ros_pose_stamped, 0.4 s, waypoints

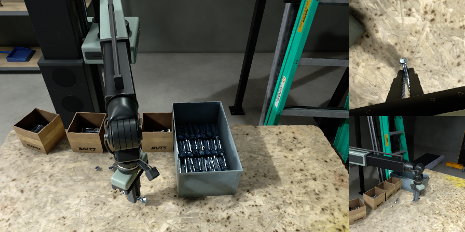R 185 -779 40, -1 0 -100, -44 -90 0, 11. Camera 277 -1212 733, 4 75 -66, 100 -4 1
pose: {position: {x: 0.1852, y: -0.7787, z: 0.0404}, orientation: {x: -0.974, y: 0.227, z: 0.003, w: 0.000}}
gripper: {position: 0.0113}

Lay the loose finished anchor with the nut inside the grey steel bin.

pose: {position: {x: 0.1857, y: -0.7790, z: 0.1396}, orientation: {x: -0.974, y: 0.227, z: 0.003, w: 0.000}}
gripper: {position: 0.0000}
